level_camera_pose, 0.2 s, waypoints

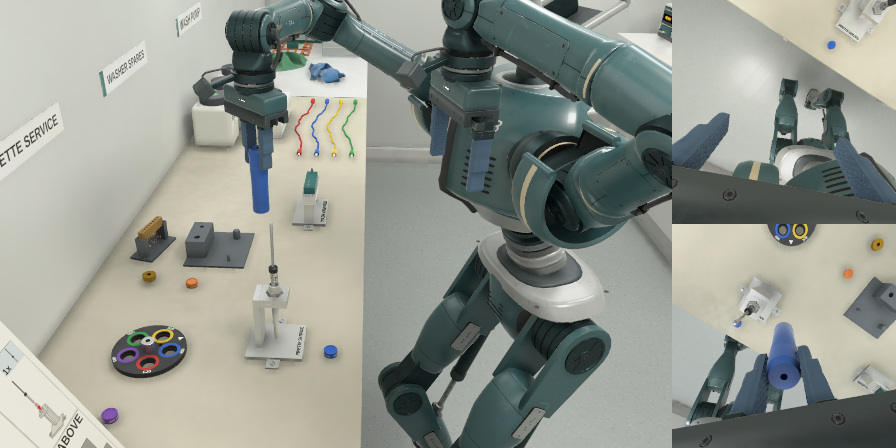R -126 408 940, 0 100 0, -69 0 72, 30. L 166 331 753, 0 100 0, -25 0 97, 110. Base. Camera 752, 1 49 87, 100 -1 0
R468602485500600500431500572030 L541583438500600500475500597110 B500500500

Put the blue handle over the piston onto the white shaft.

R474594468500600501424500565027
